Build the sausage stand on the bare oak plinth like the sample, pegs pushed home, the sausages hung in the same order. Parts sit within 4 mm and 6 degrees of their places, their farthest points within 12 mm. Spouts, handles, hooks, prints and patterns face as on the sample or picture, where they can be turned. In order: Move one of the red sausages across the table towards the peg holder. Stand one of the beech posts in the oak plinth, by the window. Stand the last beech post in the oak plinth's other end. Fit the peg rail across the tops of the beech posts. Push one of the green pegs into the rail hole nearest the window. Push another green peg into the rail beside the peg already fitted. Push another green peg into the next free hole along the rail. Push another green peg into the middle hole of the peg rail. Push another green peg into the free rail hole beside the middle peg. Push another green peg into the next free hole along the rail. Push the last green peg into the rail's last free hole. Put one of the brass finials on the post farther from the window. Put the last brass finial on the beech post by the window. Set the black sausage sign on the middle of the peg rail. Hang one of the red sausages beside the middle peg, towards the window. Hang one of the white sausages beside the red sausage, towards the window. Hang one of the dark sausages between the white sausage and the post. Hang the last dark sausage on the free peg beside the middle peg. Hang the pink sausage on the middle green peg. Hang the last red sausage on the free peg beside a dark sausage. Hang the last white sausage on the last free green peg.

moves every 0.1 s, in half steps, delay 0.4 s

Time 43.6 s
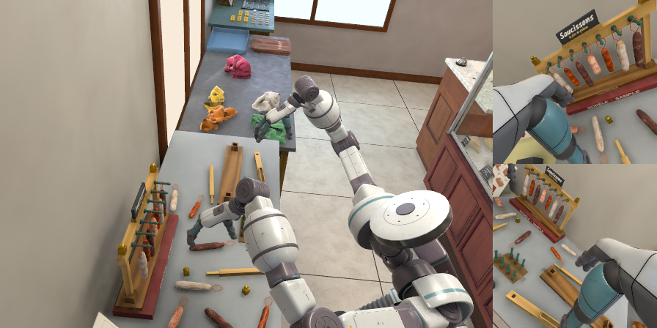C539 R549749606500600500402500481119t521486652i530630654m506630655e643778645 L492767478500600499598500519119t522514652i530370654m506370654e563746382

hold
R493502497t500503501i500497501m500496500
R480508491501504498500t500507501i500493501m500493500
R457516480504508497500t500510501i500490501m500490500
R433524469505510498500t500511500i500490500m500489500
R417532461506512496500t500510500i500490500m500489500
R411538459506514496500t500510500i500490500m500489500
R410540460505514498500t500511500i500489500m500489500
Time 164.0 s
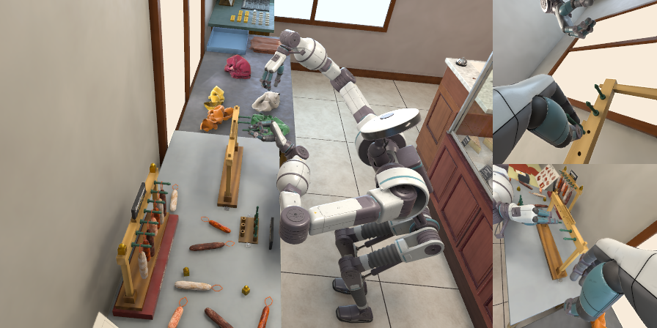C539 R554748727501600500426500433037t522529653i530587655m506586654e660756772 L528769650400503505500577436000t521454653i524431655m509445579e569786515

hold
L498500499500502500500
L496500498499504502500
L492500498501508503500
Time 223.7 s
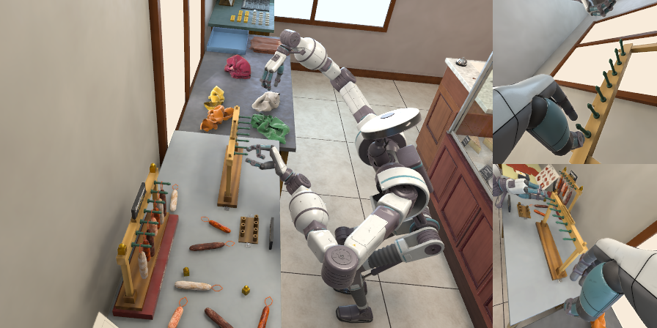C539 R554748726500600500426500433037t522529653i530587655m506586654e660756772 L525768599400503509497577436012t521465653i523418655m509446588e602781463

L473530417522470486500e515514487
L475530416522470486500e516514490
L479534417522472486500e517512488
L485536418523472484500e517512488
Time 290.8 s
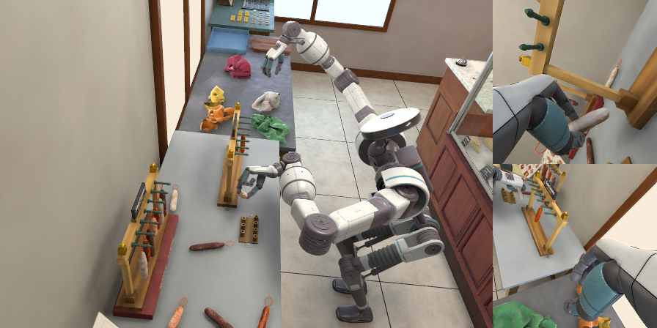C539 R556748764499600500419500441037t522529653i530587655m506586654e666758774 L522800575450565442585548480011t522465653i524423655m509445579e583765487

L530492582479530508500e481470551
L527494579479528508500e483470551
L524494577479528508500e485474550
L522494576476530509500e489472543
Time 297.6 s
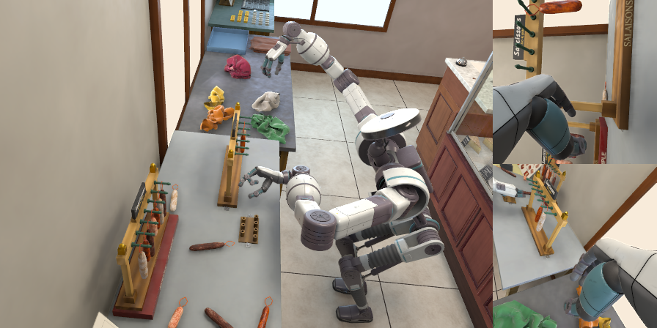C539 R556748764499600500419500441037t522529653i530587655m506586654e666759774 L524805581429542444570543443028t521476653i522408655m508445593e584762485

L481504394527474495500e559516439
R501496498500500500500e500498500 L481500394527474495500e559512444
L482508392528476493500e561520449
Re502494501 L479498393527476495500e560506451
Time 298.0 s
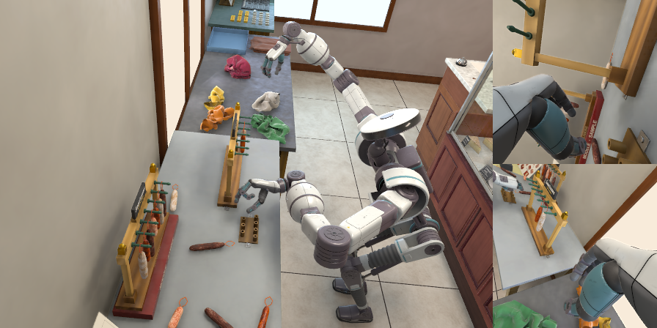C539 R556748764499600500419500441037t522529653i530587655m506586654e666759774 L521807558443556440581548467028t521476653i522408655m508445593e595766471

L482506392525476494500e560510457
L482496392526476497500e561506460
L483502390527476495500e560510462
L482500392525476494500e552506469
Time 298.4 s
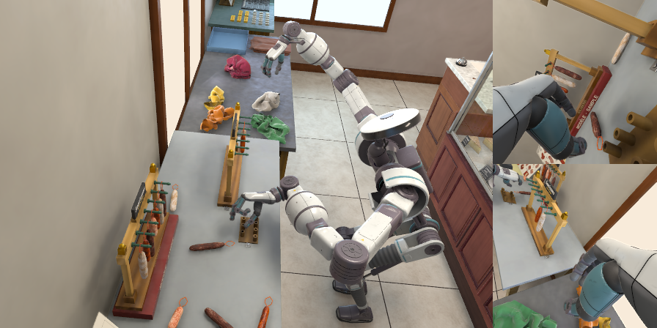C539 R556748764500600500419500441037t522529653i530587655m506586654e665759774 L518808539455569443587548490028t521476653i522408655m508445593e609769458

L482500392525476494500e548504474
L483500390524476496500e547506476
L483496390524476496500e543504478
L484498389523476493500e534504483
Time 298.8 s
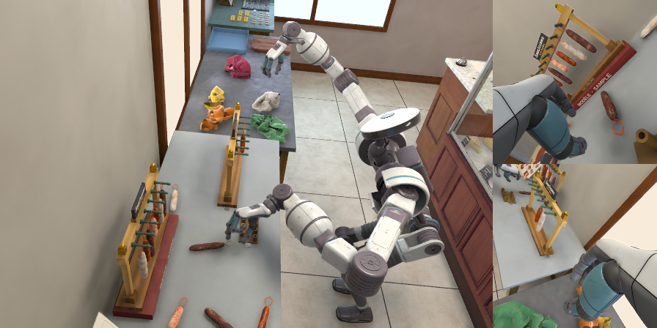C539 R556748764500600500419500441037t522529653i530587655m506586654e666758774 L514809513469582452589543518028t521476653i522408655m508445593e622771449

L484498389523476493500e528502487
L484498389522476495500e525502490
L483496390522478495500e519500491
L485498389522478495500e514498493
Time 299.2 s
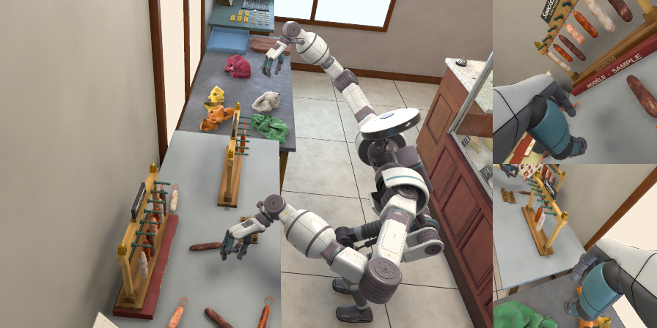C539 R556748764500600500419500441037t522529653i530587655m506586654e666758774 L511810494479590462586535537028t521476653i522408655m508445593e631772444

L486496388522478495500
R500500500 L485496389522478495500
L486500394520478494500
L489512411516482494500
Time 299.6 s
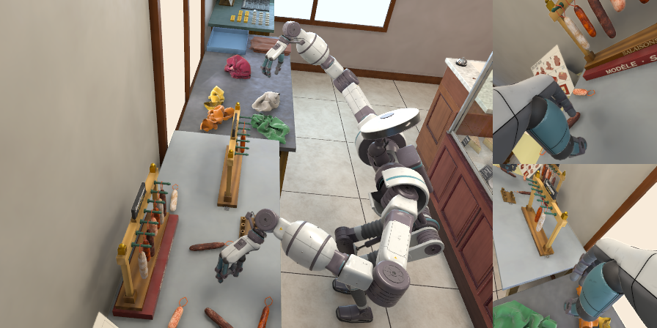C539 R556748764500600500419500441037t522529653i530587655m506586654e666758774 L507810468491597478578521559028t521476653i522408655m508445593e636772442

L491520434512486497500
L495524463
L498522486500496500500e503498499
hold
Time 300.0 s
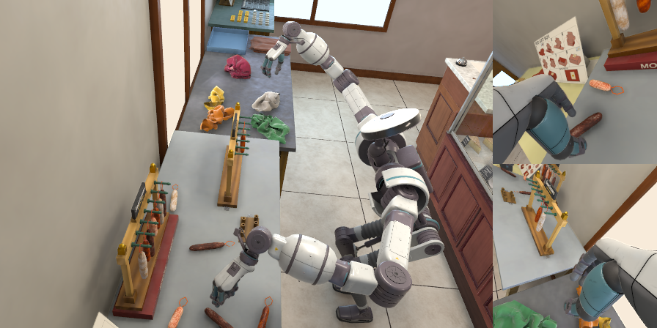C539 R556748764500600500419500441037t522529653i530587655m506586654e666759774 L505809445498600494568506573028t521476653i522408655m508445593e636772442

L499502502500500500500
hold
hold
L500506500
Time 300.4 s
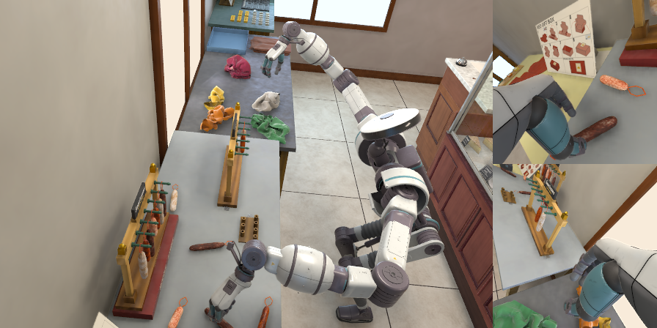C539 R556748764500600500419500441037t522529653i530587655m506586654e666759774 L503814436500600501563500578028t521476653i522408655m508445593e635773442

L500512500
L500522500
L500530500
L502538501
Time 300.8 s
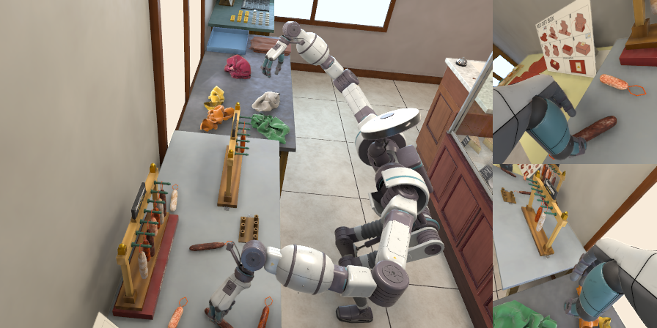C539 R556748764500600500419500441037t522529653i530587655m506586654e666759774 L503814436500600501563499578028t521476653i522408655m508445593e635772442

L500540500t500498500i500503500
L500536500t500495500i500506500
L502530501t500495500
L502520501t500495500i501506500
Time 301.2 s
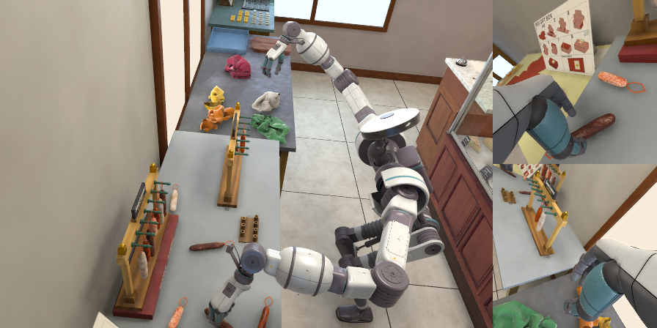C539 R556748764500600500419500441037t522529653i530587655m506586654e666759774 L503818436500600501563500578028t521476653i522408655m508445593e635773442

L500510500t500496500i501506500
L500504500t500496500i501506500
Lt500496500i501506500
Lt500496500i501506500
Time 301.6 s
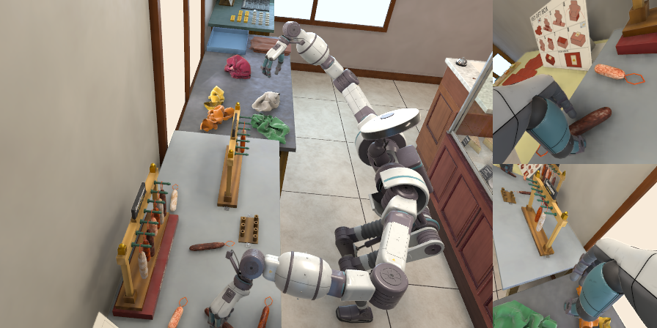C539 R556748764500600500419500441037t522529653i530587655m506586654e666759774 L503826436500600501563500578022t521472653i522412655m508445593e636775442

Lt500496500i501506500
Lt500499500i500502500
Lt500496499i500505499m500500499
Lt501492498i501508497m500501496
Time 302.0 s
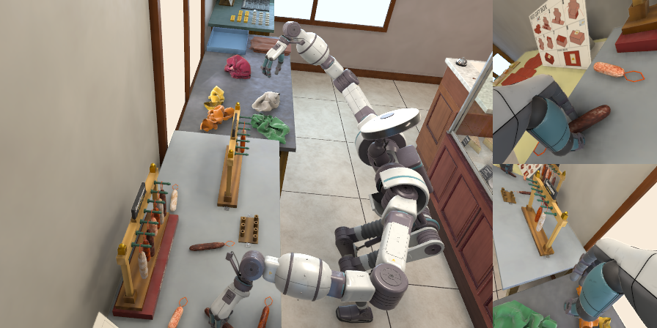C539 R556748764500600500419500441037t522529653i530587655m506586654e666759774 L503828436500600501563500578015t522467653i523419655m508445593e636776442

Lt501489497i502510496
Lm500500496
Lt501488497i501510497m500500496
L500498500m500500496
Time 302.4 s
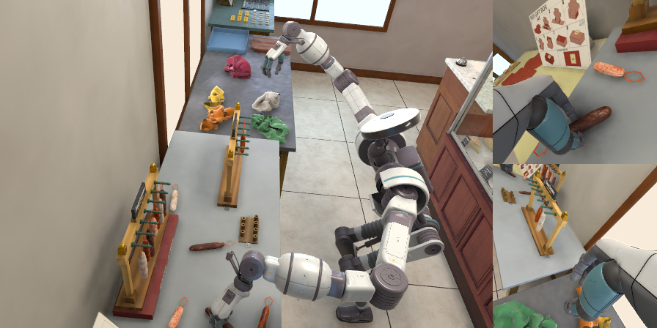C539 R556748764500600500419500441037t522529653i530587655m506586654e666759774 L503827436500600501563500578011t522466653i524422655m508445593e636776442

L500490500m500500496
L500480500m500500496
L499462502
L500450509497502501500m500500496
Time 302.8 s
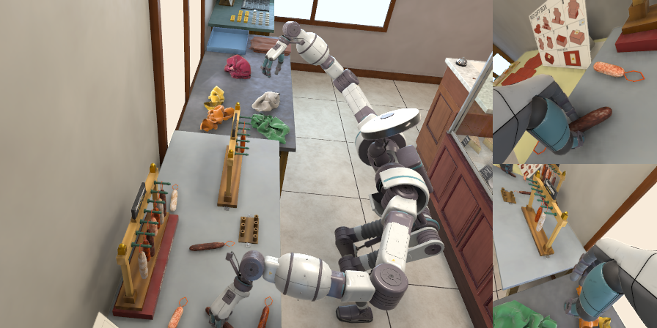C539 R556748764500600500419500441037t522529653i530587655m506586654e666759774 L503828436500600501563500578009t522464653i524423654m509446587e636776442

L502448529495506502500e503484499
L506458554490512502500e503486499
L507468580486516502500m500499498e503490499
L509478599481518502500
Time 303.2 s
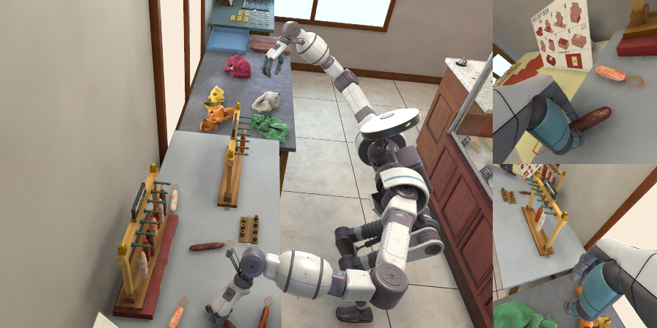C539 R556748764500600500419500441037t522529653i530587655m506586654e666759774 L503822436500600501563500578009t521464653i524424654m509446583e636775442

L508480610480520504500
L508482610481522502500
L509482608481522502500e481492509
L509484608481520502500e478486510
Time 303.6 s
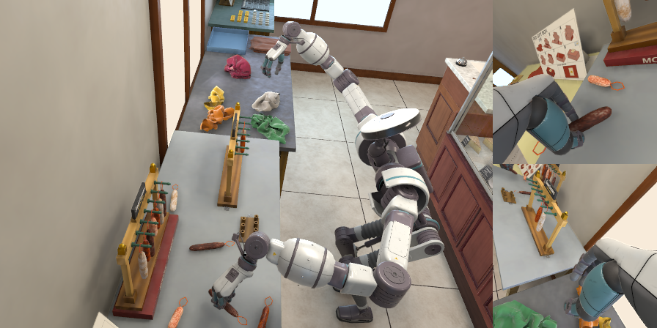C539 R556748764500600500419500441037t522529653i530587655m506586654e666759774 L505814449497600492570507571009t521464653i524424654m509445580e636773442

L508482610483520503500
L508484610481522502500
L511482609481522502500
L511484609481520502500e459484521
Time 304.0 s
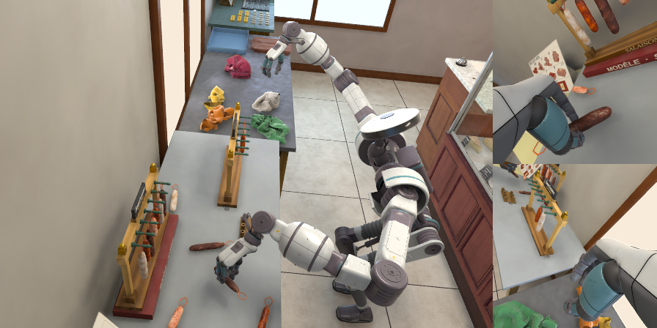C539 R556748764500600500419500441037t522529653i530587655m506586654e666759774 L506810471492597478579520558010t521464653i524424654m509445579e634772443

L512486607483520503500
L512486607480522504500
L512490607480522504500e450488532
L514492608480522504500e447482537
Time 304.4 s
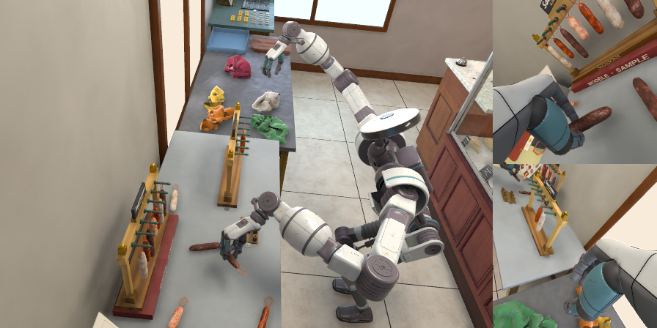C539 R556748764500600500419500441037t522529653i530587655m506586654e666759774 L508806494485593466586529541010t521464653i524424654m509445579e627770446

L516494607480522504500e449484538
L519498606481522502500e446486539
L520504604479524501500e449490543
L521506602479524503500e446490545
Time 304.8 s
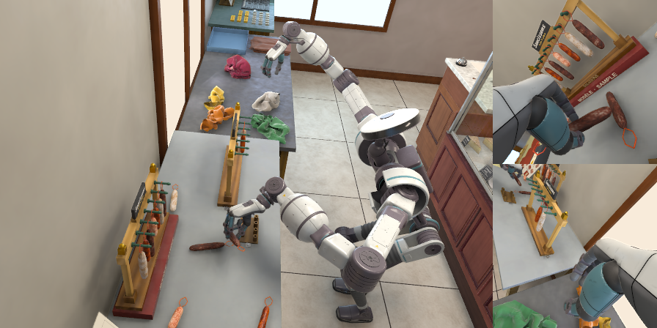C539 R556748764500600500419500441037t522529653i530587655m506586654e666759774 L511803516476587456590536523010t521464653i524424654m509445579e618768452

Re500502500 L521508602480524506500e446490550
L522512603479524503500e445494552
L524514604479526503500e446488559
L527518603479526503500e446490563
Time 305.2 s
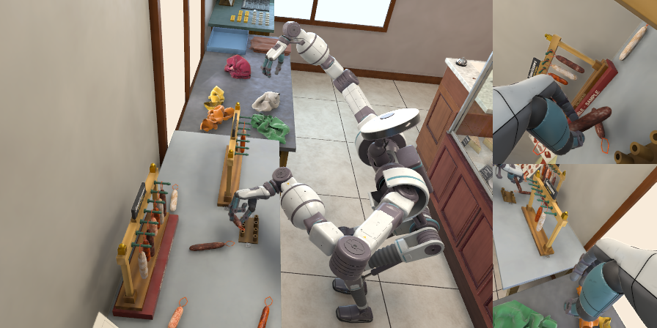C539 R556748764500600500419500441037t522529653i530587655m506586654e666759774 L514803538466578448591541501010t521464653i524424654m509445579e607765460

L528516601480526506500e448492564
L529520599478526505500e448496568
L529518599478526505500e451494568
L529510599479528508500e455490572
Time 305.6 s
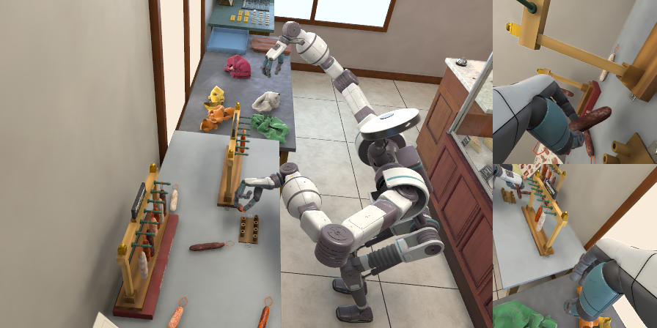C539 R556748764500600500419500441037t522529653i530587655m506586654e665759774 L518805560453568444588542478010t521464653i524424654m509445579e595763472

L529512598479528508500e458490571
L529506599479528508500e461484574
L527504599479528508500e464482576
L525500598478528510500e468478578
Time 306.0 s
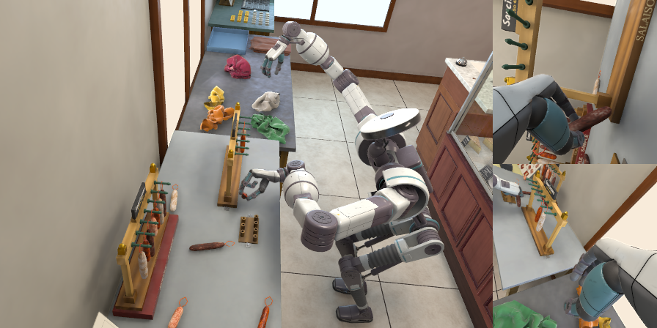C539 R556748764500600500419500441037t522529653i530587655m506586654e666759774 L524808581440556444580540455010t521464653i524424654m509445579e584761486

L525498598480528510500e472480575
L522490599480530510500e479474574
L523486597479530512500e483470574
L523484597479530512500e487470571
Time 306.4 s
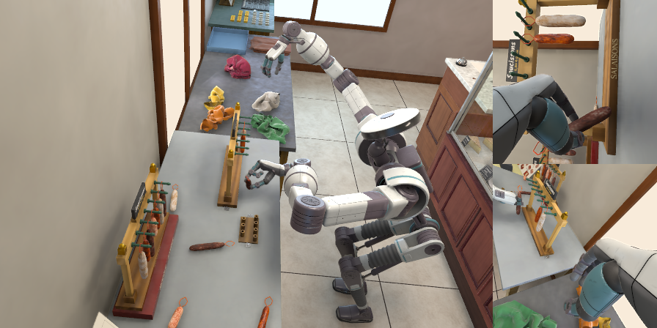C539 R556748764500600500419500441037t522529653i530587655m506586654e666759774 L529809603426543449566536434010t521464653i524424654m509445579e575758502

L521478596481530513500e492466569
L520476595481530513500e495464562
L518476594481530513500e499464559
L517474596481530513500e501460554
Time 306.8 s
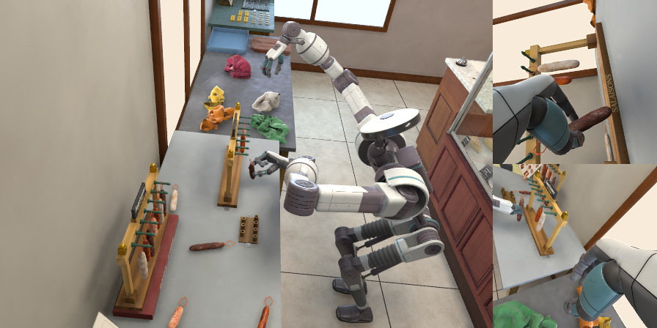C539 R556748764500600500419500441037t522529653i530587655m506586654e665759774 L534806624413529460547529417010t521464653i524424654m509445579e570753519

L517472596481532513500e507456552
L518472594481532513500e502482538
L515472591481530513500e494508522
L509474586482528511500e488536512
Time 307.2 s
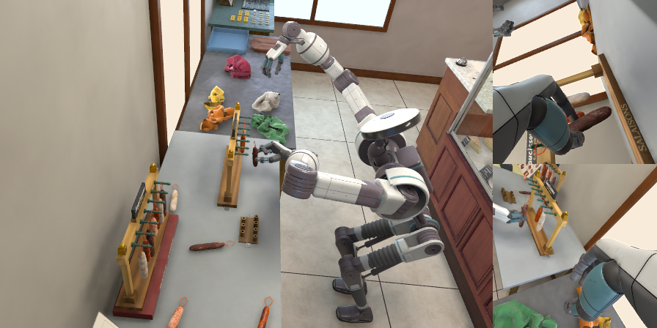C539 R556748764500600500419500441037t522529653i530587655m506586654e666759774 L537801645404515476526519405010t521464653i524424654m509445579e569745533

L493478567487522509500e491526505
L479486545492516507500e497506501
L474490523496510503500
L477496507
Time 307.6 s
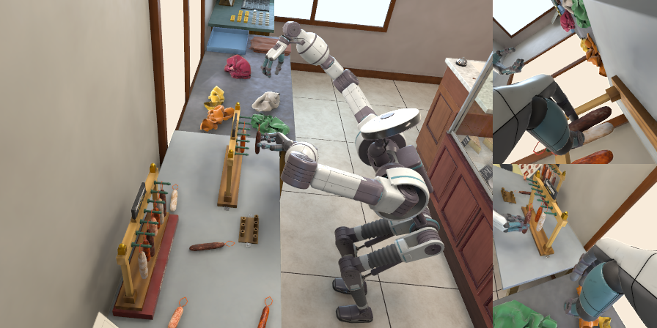C539 R556748764500600500419500441037t522529653i530587655m506586654e666759774 L541795664400504494506507400010t521464653i524424654m509445579e569741543

hold
L495500497
hold
hold
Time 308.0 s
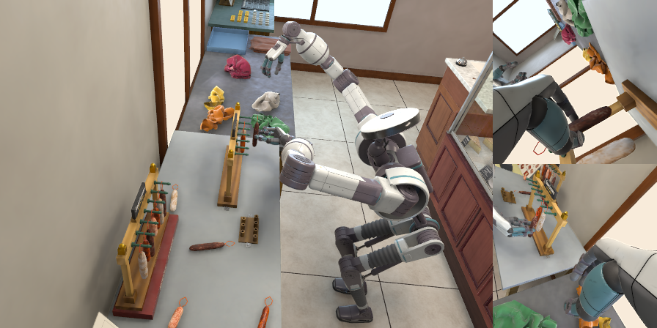C539 R556748764500600500419500441037t522529653i530587655m506586654e666759774 L537792676400499506494500400010t521464653i524424654m509445579e568744544

L496498503
L490498502503500499500
L480498504504500500500
L470500503504500500500e498510499
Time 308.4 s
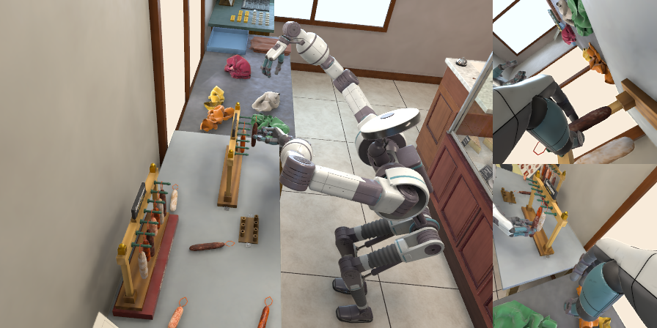C539 R556748764500600500419500441037t522529653i530587655m506586654e666759774 L536792675400500506494500400010t521464653i524424654m509445579e568744543

L463500505e499506497
L459500503e500502496
L460502501
L464504501
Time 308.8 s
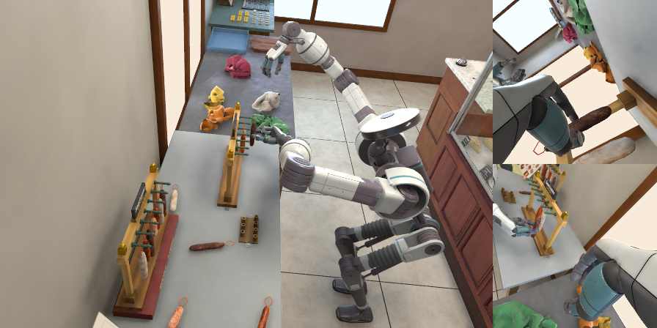C539 R556748764500600500419500441037t522529653i530587655m506586654e666759774 L534792676400500506494502400010t521464653i524424654m509445579e568745543

L476510500
L486512502
L495512502
L500508500
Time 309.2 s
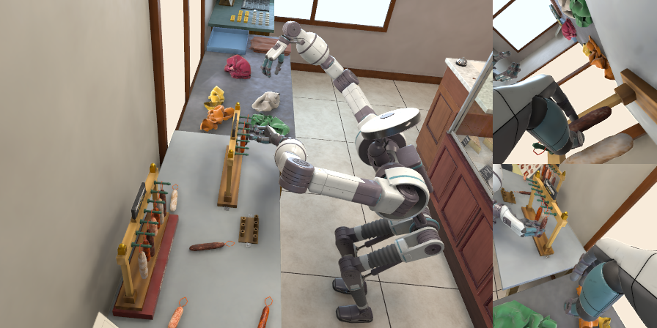C539 R556748764500600500419500441037t522529653i530587655m506586654e666759774 L525792677400500506494503400010t521464653i524424654m509445579e567746542

L501504498
hold
hold
hold
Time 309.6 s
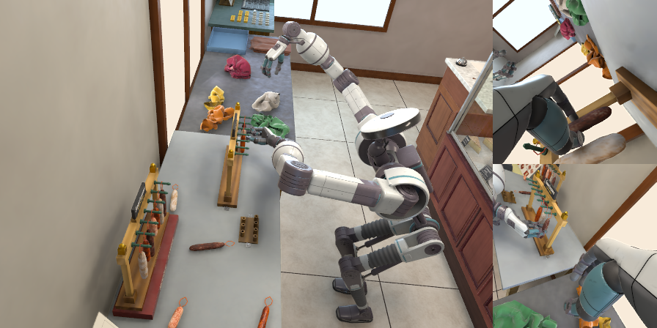C539 R556748764500600500419500441037t522529653i530587655m506586654e666759774 L522794677400500506494503400010t521464653i524424654m509445579e567749542

L500502500t501494499i501505499
Lt501500500i500501500
Lt500501500i500499500
L500502500t500501500
Lt500501500i500499500
hold
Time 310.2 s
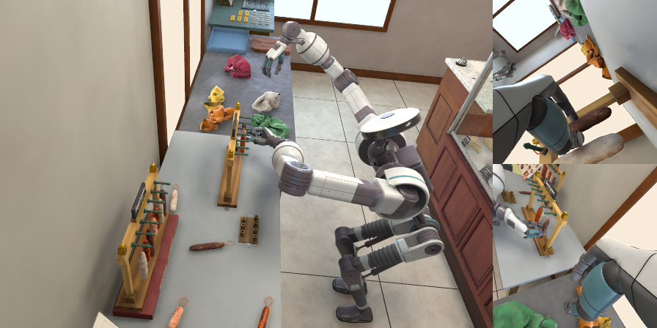C539 R556748764500600500419500441037t522529653i530587655m506586654e666759774 L522795677400500506494503400010t521464653i524423654m509445579e566750542

L509500500t501503500i500497500e502492505
L519500498
L537498497t500502500m500500501
L552500498t500499500i499498500m500501507e501494507
L566500496t500503500i499495500m500502509e502490514
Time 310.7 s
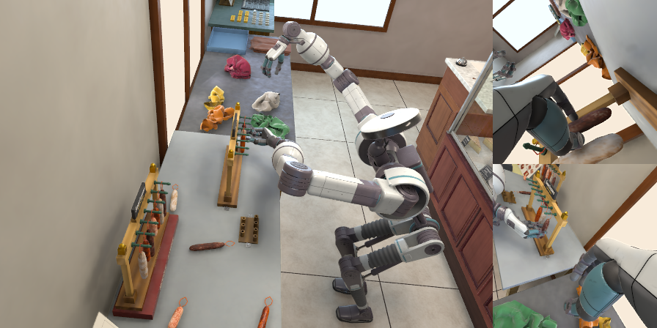C539 R556748764500600500419500441037t522529653i530587655m506586654e666759774 L522795677400500506494503400013t521467653i523421655m509445579e566750542

L577500496t500506500i499491500m500503506e500492513
L587500494t500507500i499492500m500502505e501496522
L593500495m500500503e501494531
L595500496m500498505e500492533
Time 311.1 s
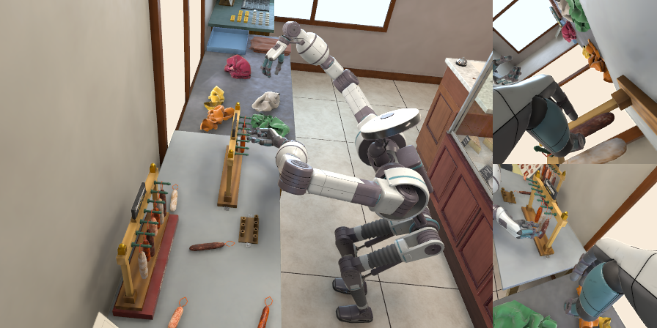C539 R556748764500600500419500441037t522529653i530587655m506586654e666759774 L531795676400500506494503400016t521469653i523418655m509446583e567748543

L588500497e499496535
L565500497m500499502e499502530
L540498499m500499501e499502522
L517502497e501498512
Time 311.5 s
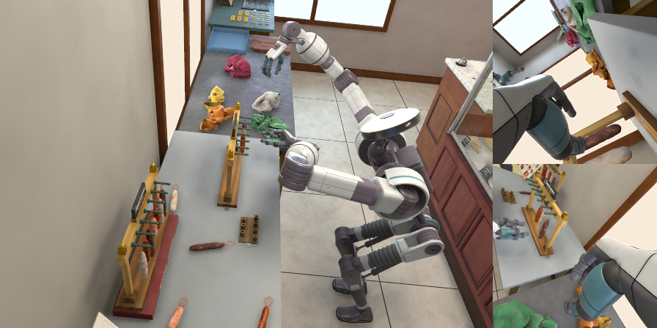C539 R556748764500600500419500441037t522529653i530587655m506586654e666759774 L549795675400500507493503400026t521475653i522409655m509447589e567747546

L504500500e500500504
Le499504502
hold
hold
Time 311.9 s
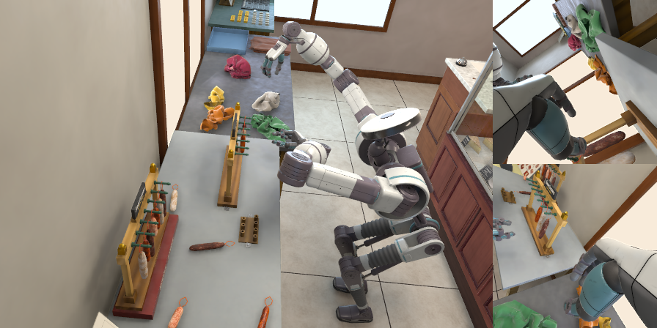C539 R556748764500600500419500441037t522529653i530587655m506586654e666759774 L561795674400500506494502400028t521476653i522409655m509446592e567747552

hold
B501503500
B503507500
L499500497 B505513500
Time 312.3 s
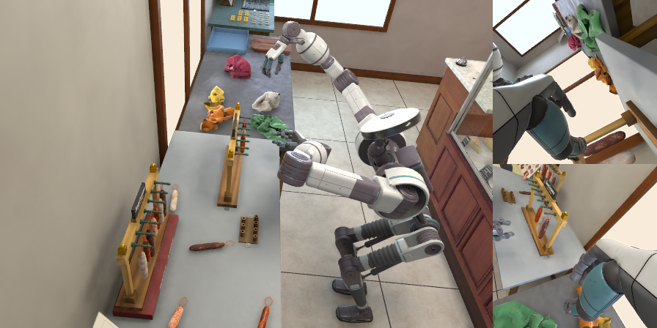C539 R556748764500600500419500441037t522529653i530587655m506586654e666759774 L562795674400500506494503400028t521476653i522409655m509445593e567747553

B507518500
B509523501
B510527501
B511531501
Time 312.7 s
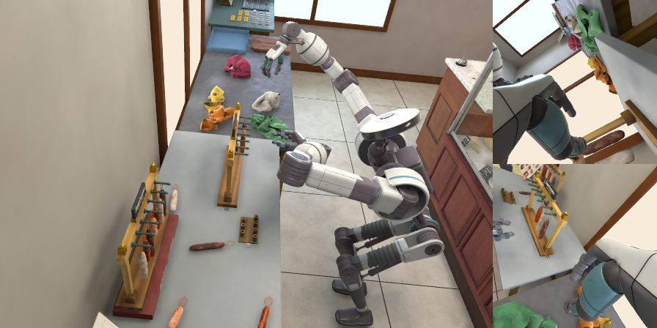C539 R556748763500600500419500441037t522529653i530587655m506586654e665759773 L561795673400500506494502400028t521476653i522409655m509445593e566747552

B513533500
B514535500
B514537501
B514538501
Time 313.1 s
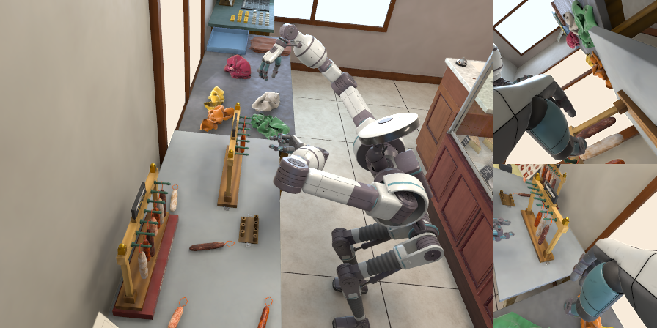C539 R551748754500600500419500441037t522529653i530587655m506586654e661759764 L557795664400500506494502400028t521476653i522409655m509445593e562747542

B514537501
B514536501
B513535501
B512532500
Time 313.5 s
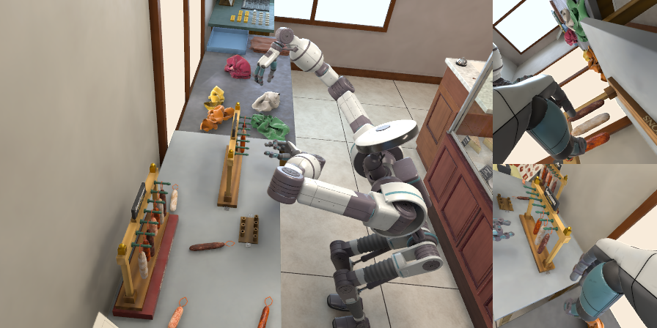C539 R543748737500600500420500441037t522529653i530587655m506586654e654759749 L549795647400500506494502400028t521476653i522409655m509445593e556747528

B511529500
B510525501
B508520501
B506515500
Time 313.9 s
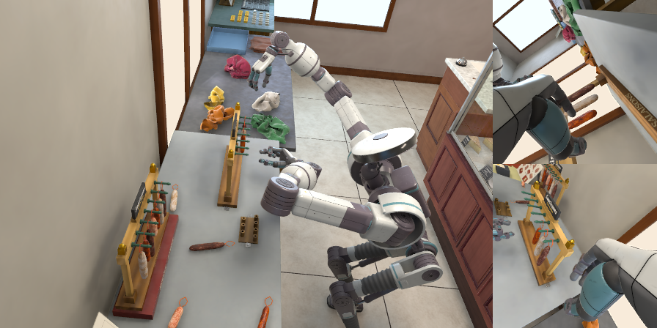C539 R536748722500600500420500440037t522529653i530587655m506586654e647759734 L543795632400500506494503400028t521476653i522409655m509445593e549747512

B504510500
B502505500
hold
hold
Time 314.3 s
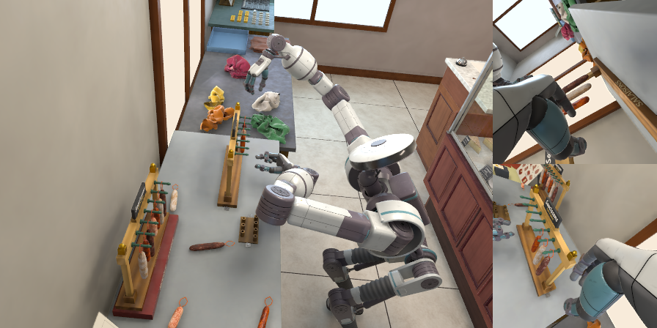C539 R531748711500600500420500440037t522529653i530587655m506586654e642759723 L538795622400500505495503400028t521476653i522409655m509445593e544747501

hold
hold
hold
L494500489504496497500
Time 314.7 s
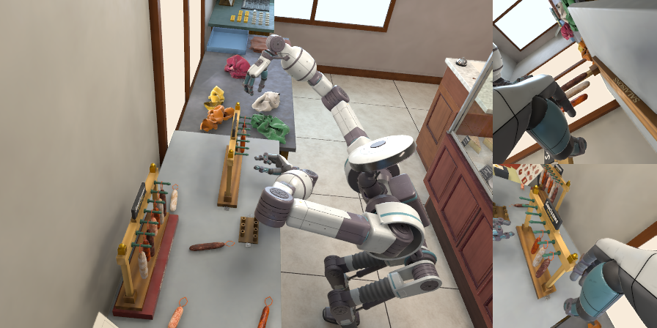C539 R531748710500600500420500440037t522529653i530587655m506586654e640759721 L537795620400500505495503400028t521476653i522409655m509445593e543747499

L488498474505490494500
L479496450510484489500e499508464
L469494430513478486500e500516449
L463494419517472483500e498522442
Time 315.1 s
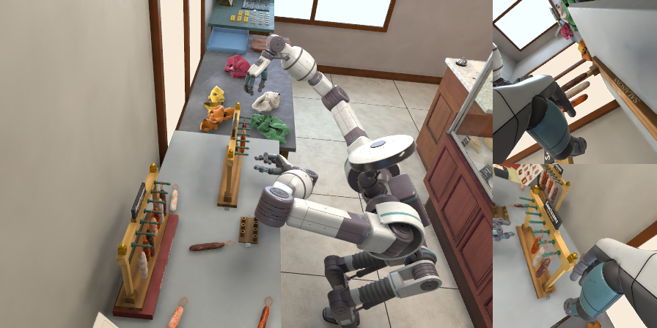C539 R531748710500600500420500440037t522529653i530587655m506586654e640759721 L537795620400500505495503400028t521476653i522409655m509445593e543747499

L461494413517470482500e502522439
L461492413517470482500e505516436
L461496413516470481500e507522437
L460490415517470482500e508518435
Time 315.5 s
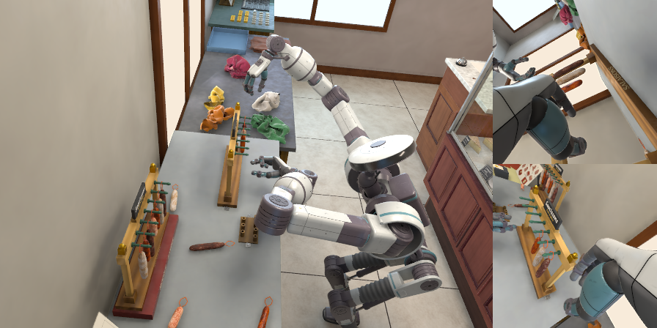C539 R531748710500600500420500440037t522529653i530587655m506586654e640759721 L532795608401509492509510401028t521476653i522409655m509445593e543749491

L460492415517468482500e509518438
L463496414517468483500e511518439
L464496417517470483500e515516441
L467496420518470484500e515520445
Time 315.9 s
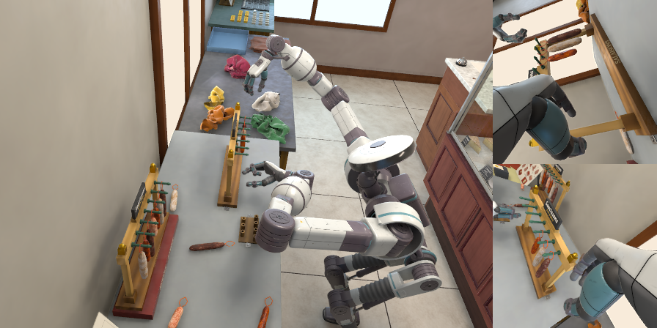C539 R531748710500600500420500440037t522529653i530587655m506586654e640759721 L524794589407525474531520407028t521476653i522409655m509445593e544754477

L468498421518468484500e514520451
L471502425517470483500e515520454
L473500426518470486500e516520452
L475502426518470486500e517518455
